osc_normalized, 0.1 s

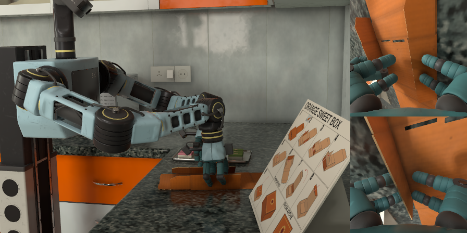R 539 -78 868, 11 0 -99, 1 100 0, 18, tips 19 -21 109, 19 13 109, -19 12 109, -19 -11 109. L 480 30 891, 1 -57 -82, 0 82 -57, 37, tips 19 27 111, 19 -26 111, -19 -26 110, -19 26 111. Base. Camera 723 -1338 1283, -23 96 -16, 97 23 -2

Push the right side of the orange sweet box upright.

[0.000, 0.000, 0.000, 0.000, 0.000, 0.000, 0.77, 0.000, 0.000, 0.000, 0.000, -0.008, 0.000, 0.000, -0.009, 0.000, 0.000, 0.000, 0.000, 0.000, 0.000, 0.000, 0.000, 0.000, 0.000, 0.35, 0.000, 0.000, 0.000, 0.000, 0.000, 0.000, 0.000, 0.000, 0.000, 0.000, 0.000, 0.000, 0.000, 0.000, 0.000]
